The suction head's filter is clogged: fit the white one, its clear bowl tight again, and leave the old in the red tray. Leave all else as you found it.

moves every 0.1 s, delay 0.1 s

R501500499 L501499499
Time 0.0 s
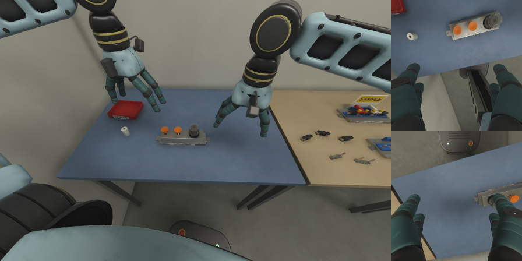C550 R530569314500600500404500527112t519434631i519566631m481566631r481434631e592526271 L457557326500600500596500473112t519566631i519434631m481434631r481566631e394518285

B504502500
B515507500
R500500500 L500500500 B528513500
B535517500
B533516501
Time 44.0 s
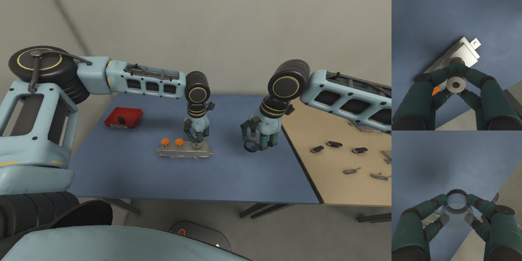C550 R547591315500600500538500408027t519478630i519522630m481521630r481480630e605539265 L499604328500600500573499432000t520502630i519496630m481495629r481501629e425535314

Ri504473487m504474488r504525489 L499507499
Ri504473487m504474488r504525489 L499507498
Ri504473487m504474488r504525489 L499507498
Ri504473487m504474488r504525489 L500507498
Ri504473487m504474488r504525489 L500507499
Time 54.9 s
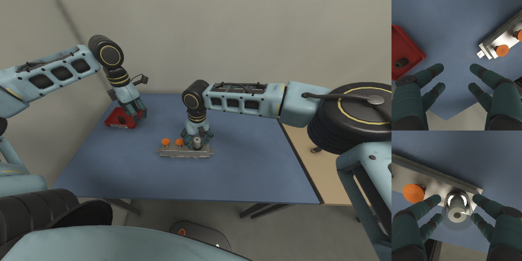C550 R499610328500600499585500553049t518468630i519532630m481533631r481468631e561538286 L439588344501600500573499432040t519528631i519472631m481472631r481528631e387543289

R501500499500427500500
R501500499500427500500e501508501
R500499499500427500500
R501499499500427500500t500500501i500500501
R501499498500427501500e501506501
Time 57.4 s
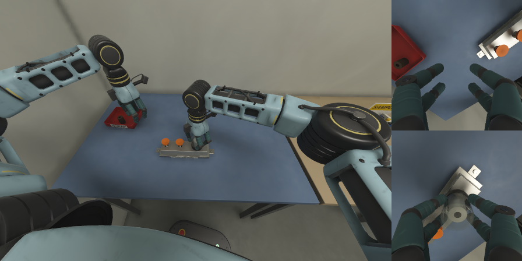C550 R499610328500600499563499422031t518477632i519525632m481524631r481476632e563548287 L439588344501600500573499432040t519528631i519472631m481472631r481528631e387543289

Rt500512495i500480493m500481493r500518493
Rt500522491i500466485m500467485r500531485
Rt500526488i500460478m500461479r500538479
R501499499500508500500t500522491i500465483m500466484r500533484
R501499499500522500500t499517494i500472488m500473489r500526489
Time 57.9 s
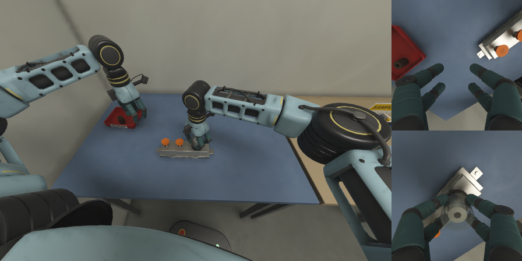C550 R499610328500600500567500425025t519480630i519522631m481521630r481480630e563548287 L439588344501600500573499432040t519528631i519472631m481472631r481528631e387543289

R501499499500540500500
R501499499500556500500e498497500
R500499499500567500500t499519492i500470486m500471487r500528487
R500499499500572500500t499521491i500467484m500468484r500532484
R500499499501574500500t499524489i500464480m500465481r500535481
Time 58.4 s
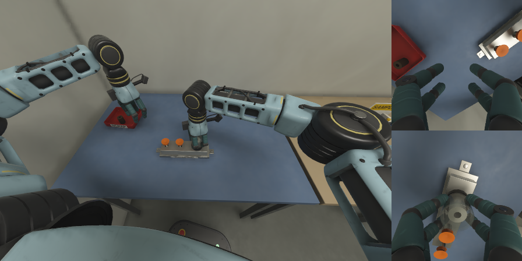C550 R499610328500600499507499400026t519480630i519522631m481521631r481480631e563547287 L439587344501600500573499432040t519528631i519472631m481472631r481528631e387543289

R500499499500575500500t499525489i500462479m500463480r500536480e498496500
R500499498500575499500
R500499499500575499500t499524489
R500499499500575500500e497494500
R500499499500575500500
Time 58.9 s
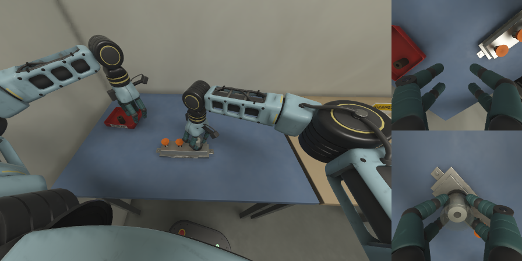C550 R499610328500600500423500436025t519480630i519522631m481521630r481480631e563546287 L439588344501600500573499432040t519528631i519472631m481472631r481528631e387543289

R500499499500575500500
R500499499500575500500
R500499499500575500500e497494500
R500499499500575500500
R500499499500575500500
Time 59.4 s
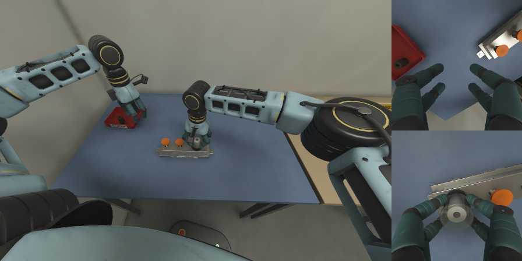C550 R499610328500600500411500545025t519480630i519521631m481521630r481480631e562544287 L439588344501600500573499432040t519528631i519472631m481472631r481528631e387543289

R500499499500574500500
R500499499500574500500e497495500
R500499499500575500500
R500499499500575500500
R500499499500575500500e495493500
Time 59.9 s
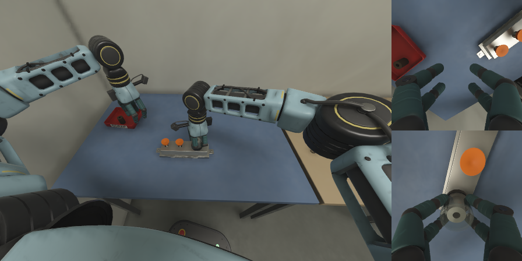C550 R499611328500600500484500599025t519480630i519521631m481521630r481480631e562542286 L439588345501600500573499432040t519528631i519472631m481472631r481528631e387543289

R500499499500575500500
R500499499500575500500
R500499500500575500500e495492499
R500499500500575500500t499523490i501464481m501466482r501535481
R500499500500568500500t499512496i501481493m501482493r501518493
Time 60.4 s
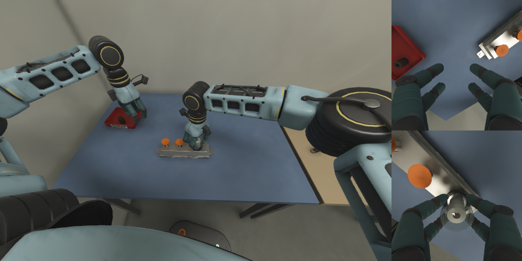C550 R499611328500600499584500554025t519480630i519521631m481521630r481480631e561538286 L439588345501600500573499432040t519528631i519472631m481472631r481528631e387543289

R500499499501559500500t500499500i500501500m500501500r500499500
R500499499500539500500t500498500i500502500m500502500r500498500
R501499499500517500500t500496500i500503500m500503500r500496500
R501499499500492500500t500490500i500508500m500508500r500490500e498499500
R501499499500472500500t499489501i500509500m500510500r500489500
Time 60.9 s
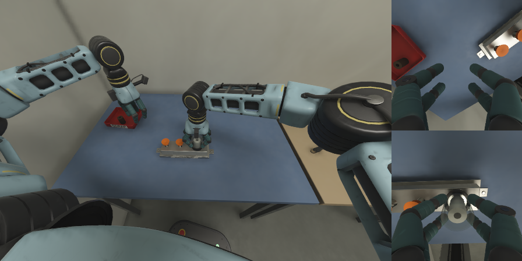C550 R499611328500600500600500494033t519476630i519525631m481525631r481476631e561537286 L439588344501600500573499432040t519528631i519472631m481472631r481528631e387543289

R501499499500455500500t499493501r500492500
R501499499500441500500t499498500i500503500m500503500r500497500
R501499499500433500500e502508501
R501500499500429501500i500499500
R501500499500427500500
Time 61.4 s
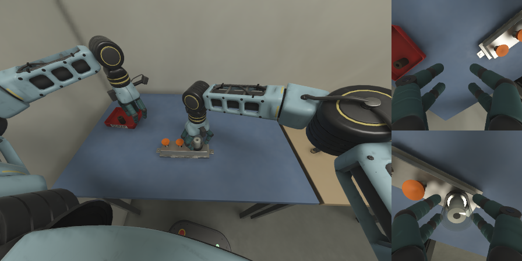C550 R499610328500600500585500552049t518468631i519533631m481533631r481467631e561539286 L439588344501600500573499432040t519528631i519472631m481472631r481528631e387543289

R501500498500427500500e501507501
R500499498500427500500
R500499498500427501500
R501499499500427501500e501507501
R501500499500427501500
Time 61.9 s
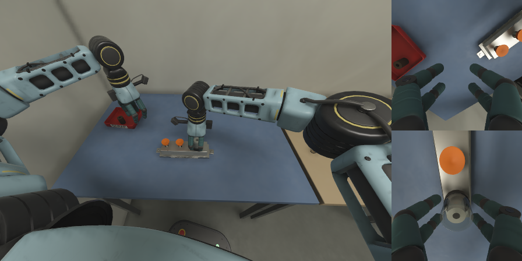C550 R499611328500600500499500600048t518468631i519532631m481533631r481467631e562542286 L439588344501600500573499432040t519528631i519472631m481472631r481528631e387543289

R501500499500427500500
R501500499500427500500e498504501
R501499499500427500500
R501499498500427500500
R501499498500427500500
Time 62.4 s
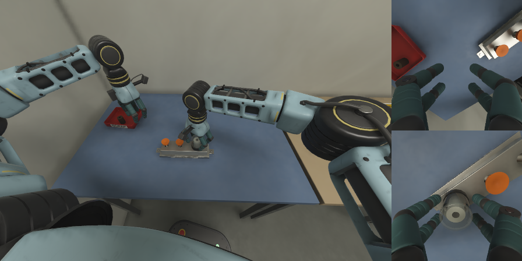C550 R499610328500600500409500541048t518468631i519532631m481533631r481467631e563544287 L439588344501600500573499432040t519528631i519472631m481472631r481528631e387543289

R501500499500427500500e500505500
R500500499500427500500
R500500499500427500500
R500499498500427500500e499503500
R501499499500427500500
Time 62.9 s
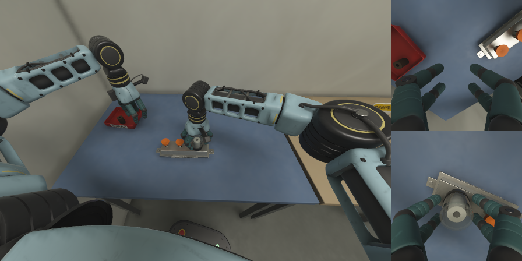C550 R499611328500600500412500452048t518468631i519532631m481533631r481467631e563546287 L439588344501600500573499432040t519528631i519472631m481472631r481528631e387543289

R501499499500427501500
R501499499500427501500t500501500i500499500m500499500r500501500e501505500
R501499499500427500500t500505500i500495500m500495500r500505500
R501500498501427500500e500501500
R500500498500433500500t500505500i500495500m500495500r500505500
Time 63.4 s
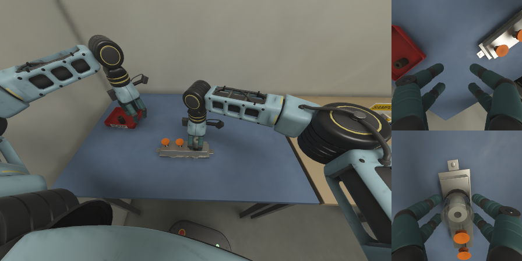C550 R499610328500600499506499400043t518471631i519530631m481530631r481470631e563548287 L439588344501600500573499432040t519528631i519472631m481472631r481528631e387543289

R500500498500442500500t500504500i500495500m500495500r500505500
R500499499500459500500t500504500i500495500m500495500r500505500
R501499499t500504500i500495500m500495500r500505500
R501499499t500504500i500499500m500495500r500505500
Rt500499500m500501500r500505500
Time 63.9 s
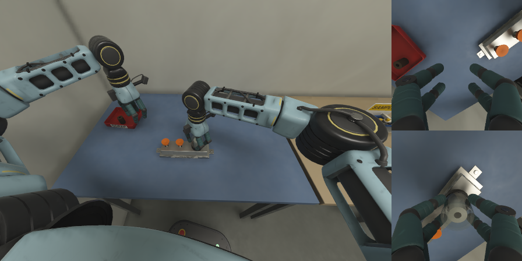C550 R499611328500600500565499424033t518476631i519525631m481524631r481476631e563549287 L439588344501600500573499432040t519528631i519472631m481472631r481528631e387543289

R501499499500499500500t500505499i500489497m500491498r500509498
Rt500515495i500474490m500476491r500523491
Rt500523491i500464483m500466484r500532484
Rt500517493i500471488m500473488r500526488
R501499499500503500500t500517494i500471488m500473488r500527488
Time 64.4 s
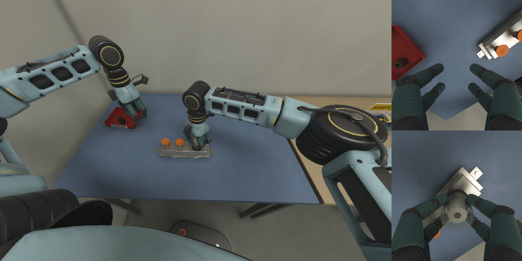C550 R499611328500600499567499425027t519479630i519522631m481521630r481479631e563549287 L439588344501600500573499432040t519528631i519472631m481472631r481528631e387543289

R501499499501515500500t499518493i500469486m500471486r500529486
R501499499501530500500m500470486e499498500
R501499499501548500500t499519492i500468485m500470485r500530485
R501499499500562500500m500469485r500531485e498497500
R500499499500570500500t499522491i500464482m500466482r500534482
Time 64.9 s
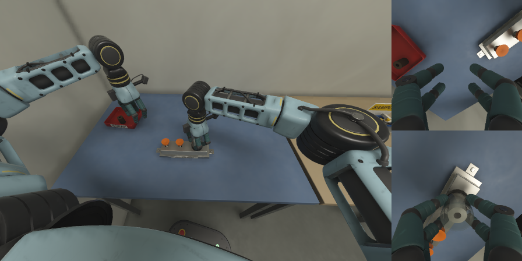C550 R499610328500600500536500407026t519480630i519522631m481521630r481480630e564548287 L439588344501600500573499432040t519528631i519472631m481472631r481528631e387543289

R500499499500574500500t499523490i500463480m500464481r500535480e497496500
R500499499500575500500
R500499499500575500500e497494500
R500499499501575500500
R500499498501575500500
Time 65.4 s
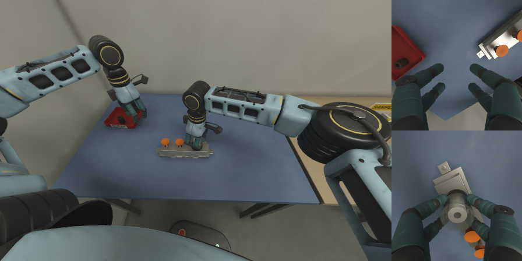C550 R499611328500600499447499415026t519480630i519522631m481521630r481480630e563547287 L439588344501600500573499432040t519528631i519472631m481472631r481528631e387543289

R500499499500575500500
R500499499500575500500e497495500
R500499499500574500500
R500499499500574499500
R500499499500575500500e497495500
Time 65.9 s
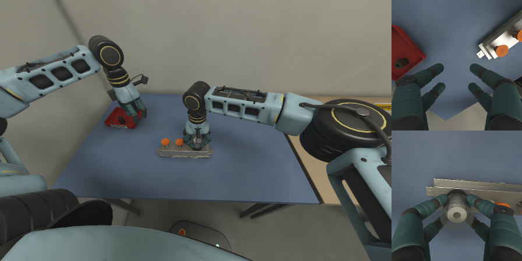C550 R499611328500600500401500515026t519480630i519522631m481520630r481480630e563545287 L439588344501600500573499432040t519528631i519472631m481472631r481528631e387543289

R500499499500575500500
R500499499500575500500
R500499499500575500500e498494499
R500499499500575500500
R500499499500575500500
